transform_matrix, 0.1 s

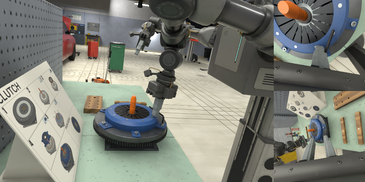R 505 -275 319, 23 78 -58, 16 -62 -77, 24. L 408 127 128, 13 1 -99, -80 -58 -11, 0. Base. Camera 499 788 406, -2 -96 -29, -99 -2 12
right matrix: 0.959 0.164 0.232 0.505 -0.082 -0.623 0.778 -0.275 0.272 -0.765 -0.584 0.319; gripper: 0.024
left matrix: 0.580 -0.805 0.126 0.408 -0.812 -0.584 0.006 0.127 0.069 -0.106 -0.992 0.128; gripper: 0.000
base: 0.000 0.000 0.000

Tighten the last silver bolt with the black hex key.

right matrix: 0.959 0.163 0.233 0.505 -0.082 -0.623 0.778 -0.275 0.272 -0.765 -0.584 0.319
left matrix: 0.573 -0.810 0.122 0.402 -0.815 -0.579 -0.021 0.121 0.087 -0.087 -0.992 0.128
base: 0.000 0.000 0.001
